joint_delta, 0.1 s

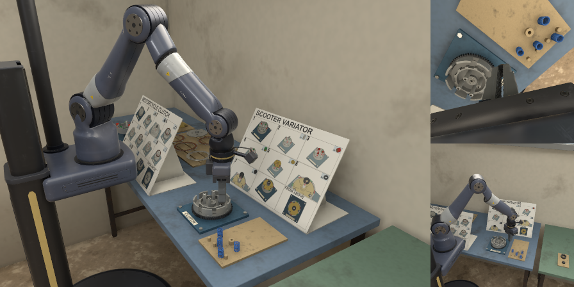R joints 59 49 84 -1 48 -24, 306 -412 117, -1 0 -100, -56 -83 0, 7. Torso joints 574. Base. Camera -159 -1182 639, 47 80 -37, 86 -51 -2

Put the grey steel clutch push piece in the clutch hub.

R476475546499480429493 B500500500
